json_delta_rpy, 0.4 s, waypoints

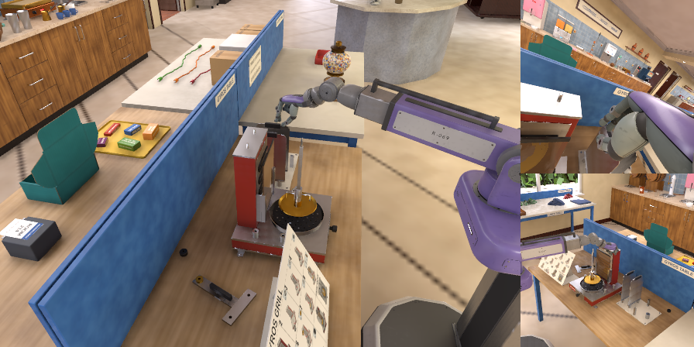R 730 -247 409, 36 3 -93, 80 -52 29, 13, tips 15 33 122, 24 62 123, 6 62 123, -8 31 79, -18 32 71. Base. Camera 549 905 1021, 18 -79 -59, -98 -22 -1

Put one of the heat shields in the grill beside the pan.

{"arm": {"position": {"x": 31.6, "y": -60.8, "z": -30.3}, "rotation": {"roll": -0.9, "pitch": 9.6, "yaw": -28.0}, "thumb": {"thumb_x": 0.1, "thumb_y": -0.1, "thumb_z": -0.2}, "index": {"index_x": 0.0, "index_y": -0.1, "index_z": 0.2}, "middle": {"middle_x": 0.2, "middle_y": 0.3, "middle_z": 0.2}, "ring": {"ring_x": -0.1, "ring_y": 0.5, "ring_z": -1.4}, "little": {"little_x": 0.6, "little_y": 0.2, "little_z": 0.4}}}
